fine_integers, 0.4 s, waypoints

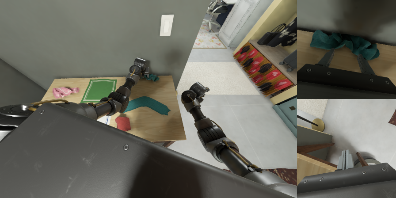R 597 -161 818, 23 -15 -96, -57 -82 -1, 1. L 706 286 841, 37 8 -92, 31 -95 4, 71. Base. Head 20 58. Camera 114 23 1487, 50 18 -85, 34 -94 0
59670,-16065,81792,29035,-9062,4007,93,70577,28630,84145,-30245,-4965,-6050,7119,0,0,0,3484,10120

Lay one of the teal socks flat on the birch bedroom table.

59709,-16061,81754,29034,-9062,4002,546,70668,28647,84122,-30249,-4978,-6027,7959,0,0,-5,3471,10120
